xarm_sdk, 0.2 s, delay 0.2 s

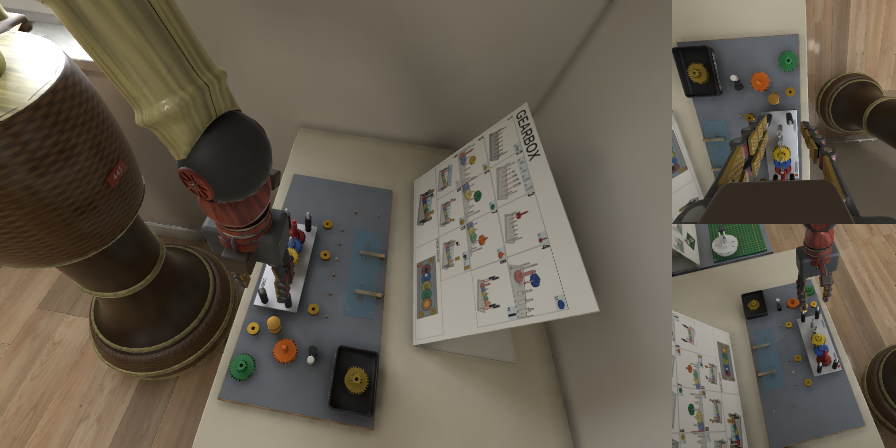R 556 -211 124, 0 1 -100, -100 10 1, 54. Base. Camera 661 -419 606, 0 57 -82, 99 8 6
arm.set_servo_cartesian([555.7, -211.0, 123.8, 179.7, 0.6, -95.7])
arm.set_gripper_position(348)
base.move(0.0, 0.0, 0.0)

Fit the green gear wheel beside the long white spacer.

arm.set_servo_cartesian([533.6, -305.8, 81.5, 179.8, 0.2, -94.9])
base.move(-0.1, 0.0, 0.0)
